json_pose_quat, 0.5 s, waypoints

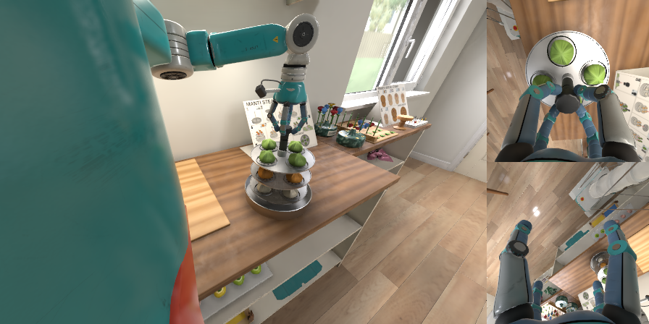R 412 -73 505, 0 0 -100, 0 100 0, 126, tips 0 -73 123, 72 0 123, 0 72 123, -72 0 123. L 451 408 259, 0 1 -100, -61 79 1, 32, tips 0 21 123, 21 0 123, 0 -24 123, -23 0 123. Base. Head 60 32. Camera 121 78 427, 42 74 -53, 87 -50 0
{"right": {"position": [0.412, -0.073, 0.505], "rotation": [0.001, 0.000, -1.000, 0.000], "gripper": 0.126, "thumb": [0.000, -0.073, 0.123], "index": [0.072, 0.000, 0.123], "middle": [0.000, 0.072, 0.123], "ring": [-0.072, 0.000, 0.123]}, "left": {"position": [0.451, 0.408, 0.259], "rotation": [0.000, 0.320, -0.947, -0.004], "gripper": 0.032, "thumb": [0.000, 0.021, 0.123], "index": [0.021, 0.000, 0.123], "middle": [0.000, -0.024, 0.123], "ring": [-0.023, 0.000, 0.123]}, "base": [0.000, 0.000, 0.000], "head": [1.048, 0.557]}

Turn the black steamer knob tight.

{"left": {"position": [0.451, 0.409, 0.259], "rotation": [0.000, 0.032, -0.999, -0.004], "gripper": 0.016, "thumb": [0.000, 0.013, 0.119], "index": [0.008, 0.000, 0.117], "middle": [0.000, -0.010, 0.118], "ring": [-0.008, 0.000, 0.117]}, "head": [1.046, 0.558]}
